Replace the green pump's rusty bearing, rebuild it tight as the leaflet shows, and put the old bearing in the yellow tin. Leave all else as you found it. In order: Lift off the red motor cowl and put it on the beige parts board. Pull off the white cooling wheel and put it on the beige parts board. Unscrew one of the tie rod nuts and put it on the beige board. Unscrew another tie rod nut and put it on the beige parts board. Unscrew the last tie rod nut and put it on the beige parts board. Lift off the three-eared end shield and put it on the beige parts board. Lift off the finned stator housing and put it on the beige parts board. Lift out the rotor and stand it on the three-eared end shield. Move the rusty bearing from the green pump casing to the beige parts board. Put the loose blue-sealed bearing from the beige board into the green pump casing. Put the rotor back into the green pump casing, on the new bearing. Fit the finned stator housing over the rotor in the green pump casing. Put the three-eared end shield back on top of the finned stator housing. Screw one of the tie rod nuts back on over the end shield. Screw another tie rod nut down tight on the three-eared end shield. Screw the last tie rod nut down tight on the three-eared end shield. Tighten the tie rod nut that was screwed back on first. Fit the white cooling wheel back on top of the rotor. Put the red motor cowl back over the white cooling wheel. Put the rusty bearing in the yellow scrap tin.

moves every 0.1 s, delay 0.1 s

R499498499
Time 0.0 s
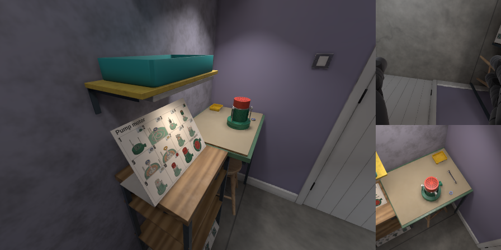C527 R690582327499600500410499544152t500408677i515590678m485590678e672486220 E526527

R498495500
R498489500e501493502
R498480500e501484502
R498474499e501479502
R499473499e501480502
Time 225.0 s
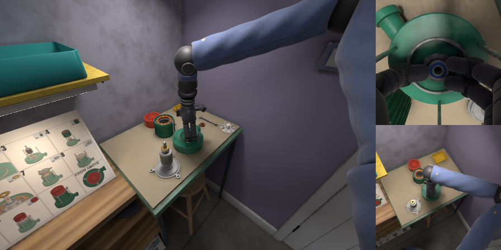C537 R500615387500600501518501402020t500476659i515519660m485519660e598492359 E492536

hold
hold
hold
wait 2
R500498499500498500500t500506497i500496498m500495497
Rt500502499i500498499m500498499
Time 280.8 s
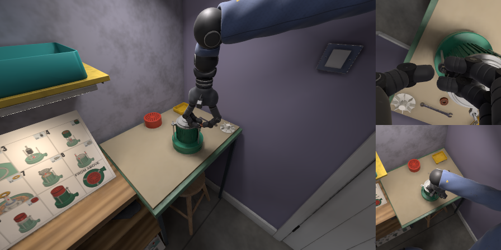C537 R514591375499600500403499523009t500482659i515518661m485511658e615480343 E492536

R499499497501452499500m500504501e499496497
R500499498500452499500m500503501
R499499499500452500500e499495497
R499499498500452500500t500501500
R499499499501452499500m500503502e498494497
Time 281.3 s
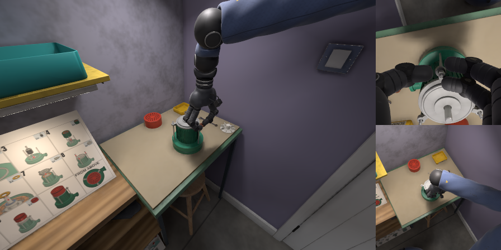C537 R514591374499600500421499438013t500481658i515517661m485516659e614476341 E492536

R499499500501453499500m500501501
R499498501500455500500e501504502
R499498502500456500500
R499499503500455500500
R498499502501453500500e496494497
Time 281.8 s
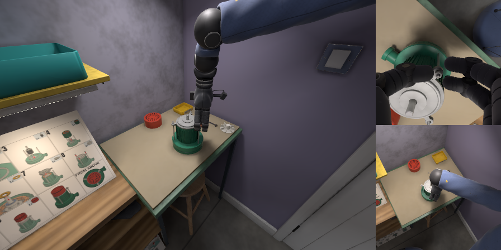C537 R514591375499600500495500400013t500482658i515517661m485517660e614475340 E492536

R498498502501452500500
R498498501501452499500
R497499501500453499500e495495498
R496499502500453500500
R496498501500452500500e495493497
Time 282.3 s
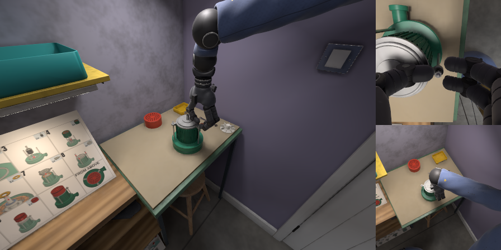C537 R513591377500600500575500434013t500482658i515517661m485517660e611471339 E492536

R496498500501451500500e494491496
R496499499501451500500e494492497
R496499498500451500500e495494497
R496498498500450500500e494493497
R496499498501450500500e494493496
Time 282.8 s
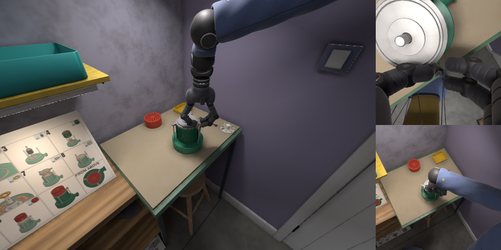C537 R512591377499600500598501519012t500482658i515517661m485517660e607466337 E492536

R496499497501450500500e494493496
R497500496500450500500e495494496
R497499496500450500500
R498499496501451500500
R498499496501462500500m500499500
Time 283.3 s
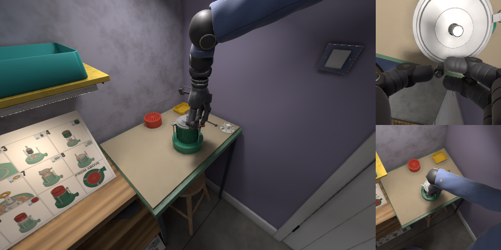C537 R510592376499600500543500590012t500482658i515517660m485517660e603462334 E492536

R499499498500481499500
hold
R499499499500500500500
hold
R500499498500501500500t500505500i500495500m500495500
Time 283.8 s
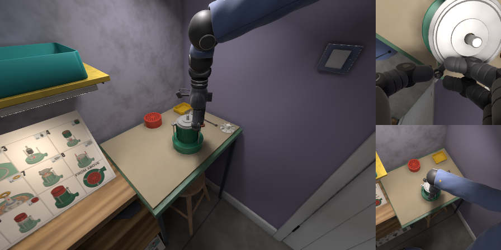C537 R510592375499600501518499598012t500482658i515517660m485517660e602460333 E492536

R499499499500502500500e500500500
R499498499500502500500i500495500m500495500
R499498499500500500500t500504500i500495500m500495500
Ri500495500m500499500
R499499499500501500500t500500499i500499499m500498498
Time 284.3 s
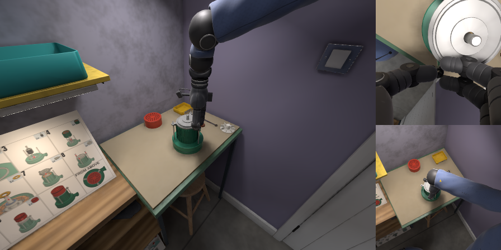C537 R510592375499600500519500598002t500487659i515510660m485512661e602460333 E492536

R499499500500513500500t500502497i500499498m500496497
R500499501500532500500t500504496i500498497m500493496
R501499501500545501500t500506496i500497498e508510506
R501499501500549501500i500496499m500492496
R502499501500549500500
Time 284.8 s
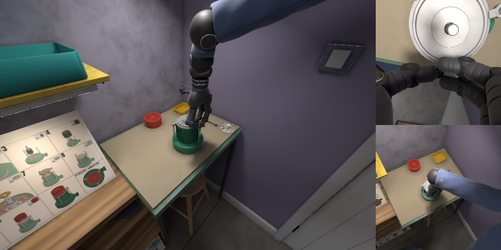C537 R511592376499600501564500577000t500487658i515507658m485512661e604462334 E492536

R502499501500549500500t500506497e508511506
R503499500500548501500m500491496
R503499499500548501500t500507497e510510504
R503500499500548500500
R503500498500548500500
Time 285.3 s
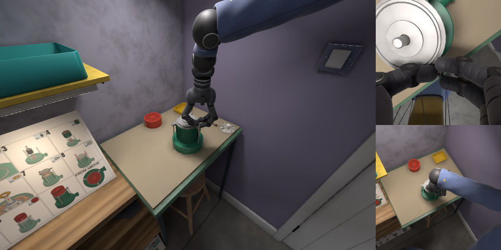C537 R512592377498600501600502497000t500487658i515505657m485512661e609467337 E492536

R503500497500548501500e510511504
R503500497499549501500
R502500496499549501500e508510503
R502500496499548501500e508509503
R502500496500548501500e507509503
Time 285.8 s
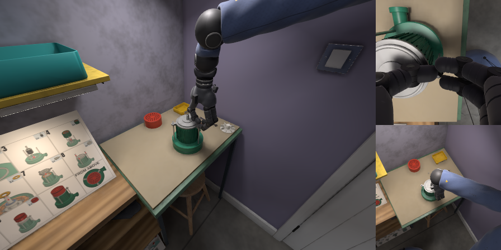C537 R514591376498600502559503419000t500488659i515505657m485512661e613472338 E492536

R501500495499548501500e506509504
R501500495499548501500e506510504
R500500495499547501500e505510505
R499500495499547501500e504509504
R499500495499547501500e504508504
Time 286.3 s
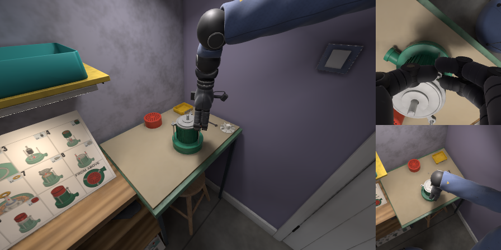C537 R514592375497600503474502403000t500488659i515505657m485513662e616476340 E492536

R498500495499546501500e504508504
R498500496499546501500e503509505
R497500496499546501500e503509505
R497500497499546502500e503508504
R496500497499546502500
